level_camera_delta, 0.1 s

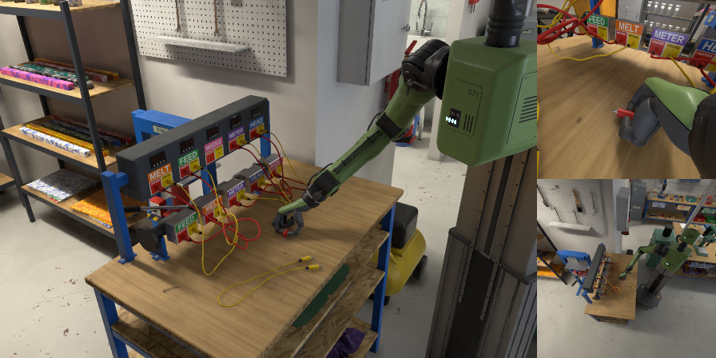R 26 853 1193, -18 90 -39, -91 0 41, 2, tips 18 34 106, 18 59 107, 6 43 65, -10 41 58. Base. Camera 855, -2 47 88, 100 3 0

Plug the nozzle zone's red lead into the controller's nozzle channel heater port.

R526482490498490500498t502515492i503485491m500500499r500501499 B500500500
